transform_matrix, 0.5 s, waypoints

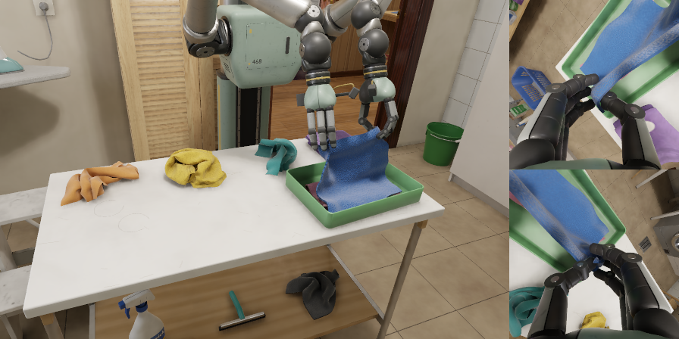R 640 -86 961, 39 0 -92, 73 -60 31, 3, tips 0 -5 142, 23 2 144, 0 15 148, -23 5 144. L 644 86 963, 39 0 -92, -72 -62 -31, 2, tips 0 9 144, 23 -2 144, 0 -11 147, -23 -3 144. Base. Camera 1327 -592 1374, -78 36 -51, 40 92 3
right matrix: 0.555 0.733 0.394 0.640 0.797 -0.604 -0.002 -0.086 0.237 0.315 -0.919 0.961; gripper: 0.003; thumb: 0.000 -0.005 0.142; index: 0.023 0.002 0.144; middle: 0.000 0.015 0.148; ring: -0.023 0.005 0.144
left matrix: 0.573 -0.719 0.394 0.644 -0.781 -0.624 -0.004 0.086 0.249 -0.306 -0.919 0.963; gripper: 0.002; thumb: 0.000 0.009 0.144; index: 0.023 -0.002 0.144; middle: 0.000 -0.011 0.147; ring: -0.023 -0.003 0.144
base: 0.000 0.000 0.000

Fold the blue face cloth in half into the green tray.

right matrix: 0.571 0.746 0.342 0.609 0.795 -0.607 -0.003 -0.089 0.205 0.274 -0.940 0.933; gripper: 0.000; thumb: 0.000 0.001 0.139; middle: 0.000 0.006 0.144; ring: -0.023 0.004 0.144
left matrix: 0.587 -0.732 0.345 0.615 -0.780 -0.625 0.001 0.087 0.215 -0.270 -0.938 0.935; gripper: 0.000; thumb: 0.000 -0.001 0.139; index: 0.023 -0.003 0.144; middle: 0.000 -0.004 0.144; ring: -0.023 -0.004 0.144
